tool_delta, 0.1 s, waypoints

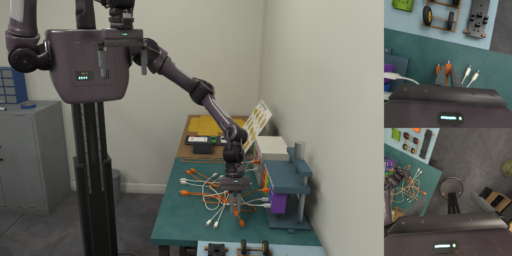R -199 115 935, 0 100 0, -89 0 -45, 110. L 165 635 1033, 2 91 -41, -100 0 -5, 13. Base. Camera 706, 0 29 96, 100 0 0

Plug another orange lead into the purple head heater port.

R500500500500500500500 L508490460511500475487 B500500500
